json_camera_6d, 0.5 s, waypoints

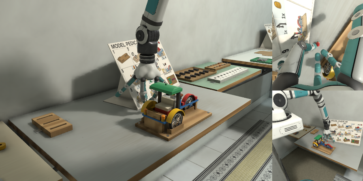R 43 32 951, 0 95 32, 25 30 -92, 21, tips 0 -19 146, 113 -37 129, 11 14 146, -11 15 146, -113 -37 129. Base. Camera 388, 0 -95 -31
{"arm": {"position": [0.043, 0.032, 0.951], "rotation": [0.968, -0.084, 0.237, 0.251, 0.305, -0.919], "gripper": 0.021, "thumb": [0.000, -0.019, 0.146], "index": [0.113, -0.037, 0.129], "middle": [0.011, 0.014, 0.146], "ring": [-0.011, 0.015, 0.146], "little": [-0.113, -0.037, 0.129]}, "base": [0.000, 0.000, 0.000]}

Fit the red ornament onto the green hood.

{"arm": {"position": [0.044, 0.070, 0.963], "rotation": [0.968, -0.083, 0.235, 0.249, 0.306, -0.919], "gripper": 0.021, "thumb": [0.000, -0.018, 0.146], "index": [0.113, -0.036, 0.129], "middle": [0.011, 0.015, 0.147], "ring": [-0.010, 0.014, 0.147], "little": [-0.113, -0.037, 0.129]}, "base": [0.000, 0.000, 0.000]}
